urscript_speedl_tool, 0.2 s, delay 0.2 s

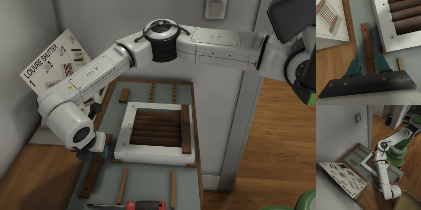R -171 560 575, 5 86 51, 100 0 -10, 44. Base. Camera 617, 1 56 83, 100 -2 0

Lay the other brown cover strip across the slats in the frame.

speedl(in_tool([-0.004, 0.000, 0.011, 0.00, 0.00, 0.00]), a=5)
rq_move(135)
set_base([0.000, 0.000, 0.00])
